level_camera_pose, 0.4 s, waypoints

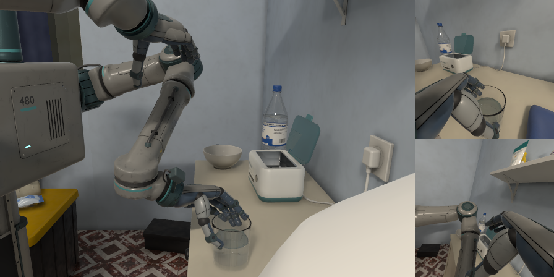R -90 17 619, -9 79 61, 62 -43 65, 93, tips 15 -10 122, 21 103 119, 4 105 123, -13 105 119, -28 101 98. L 47 339 584, 57 78 -28, -58 13 -81, 75, tips 15 -5 122, 21 -100 120, 4 -91 123, -12 -93 120, -28 -93 103. Camera 412, 0 25 97, 100 -1 0
R478504405491579561562457565093t500500500i500500500m500500500r500500500l500500500 L512585396557578472442513419075t500500500i500500500m500500500r500500500l500500500

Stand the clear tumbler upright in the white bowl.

L512582396557578473442513419060t503455489i499523504m500516499r500501500l500502501
